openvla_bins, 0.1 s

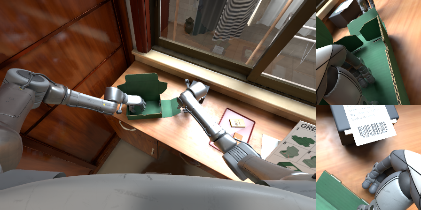R 152 16 896, -58 41 70, 80 12 59, 29, tips 15 28 134, 25 74 135, 7 73 135, -11 74 131. L -128 34 917, 1 52 85, -94 31 -18, 33, tips 15 -26 134, 25 -74 136, 7 -75 135, -11 -76 131. Base. Head 2 58. Camera 816, 0 -53 -85

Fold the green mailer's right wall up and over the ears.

124 130 130 128 128 128 72 128 128 128 128 128 128 128 128 128 128 128 128 128 128 128 128 128 128 71 128 128 128 128 128 128 128 128 128 128 128 128 128 128 128 128 128
